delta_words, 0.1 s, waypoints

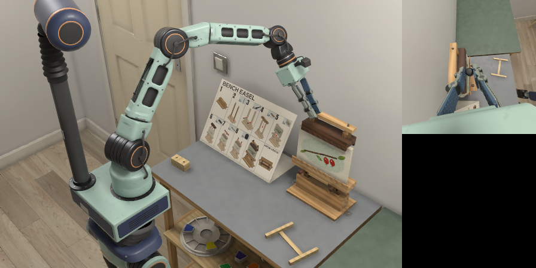R 341 925 1400, 47 81 -35, -60 -1 -80, 21. Base. Camera 1350, -2 58 81, 100 4 0

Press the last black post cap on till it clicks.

R right 46 near 4 cw 1 close 21 B499500500
